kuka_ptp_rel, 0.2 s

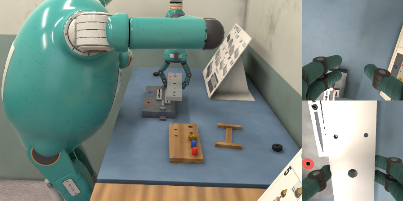R joints 103 27 -75 103 -92 87 -67, 375 61 100, -1 1 -100, 96 -27 -1, 50, tips 0 -34 145, 12 33 146, -12 33 147. L joints 104 92 -80 106 -76 87 29, 456 359 202, 1 0 -100, 99 -15 1, 30, tips 0 24 145, 12 -22 147, -12 -22 147. Torso joints 446. Base. Camera -16 -1275 533, 21 92 -34, 98 -21 2

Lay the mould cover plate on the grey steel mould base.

R: PTP_REL {A1 1.94, A2 -7.45, A3 -0.30, A4 -5.11, A5 -0.34, A6 -0.04, A7 1.48}
R: GRIP(34.9)
L: PTP_REL {A1 0.03, A2 0.01, A3 0.01, A4 0.06, A5 0.00, A6 0.02, A7 0.07}
L: GRIP(30.0)
